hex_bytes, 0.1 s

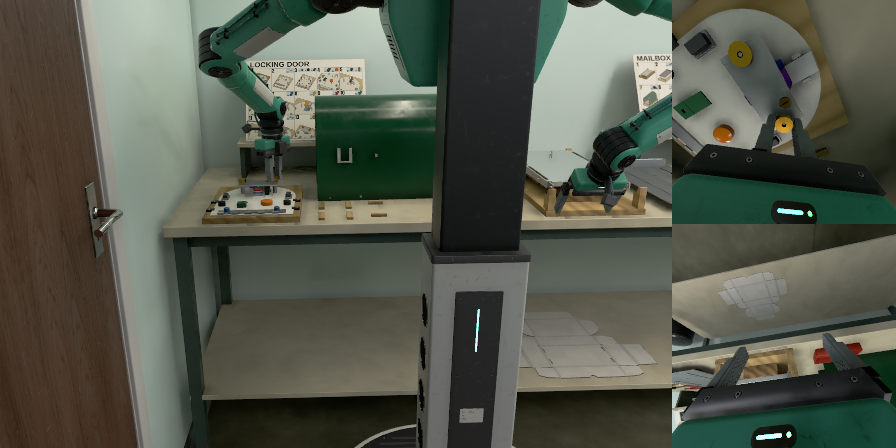R 590 438 1389, -1 81 59, -100 0 -2, 110. L -198 458 1812, 0 100 0, 61 0 79, 25. Base. Camera 532, 0 32 95, 100 1 0

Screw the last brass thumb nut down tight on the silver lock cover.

8008008008008008000008018008007FF7F4ABADF2800800800
